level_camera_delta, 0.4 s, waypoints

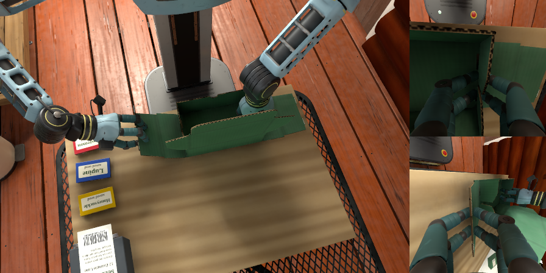R -153 745 335, 79 58 18, 57 -81 13, 0, tips 19 -14 128, 19 -2 128, -19 -2 126, -19 -14 129. L 144 796 398, 10 99 5, 96 -11 25, 0, tips 17 9 128, 19 -5 127, -19 -6 126, -19 8 128. Base. Camera 1560, 0 92 40, 100 0 0

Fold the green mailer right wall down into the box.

R537471508499500504500t500522489i500469472m500474478r500533479 L501509502502500500500t500493497i500508496m500511496r500486494 B500500500
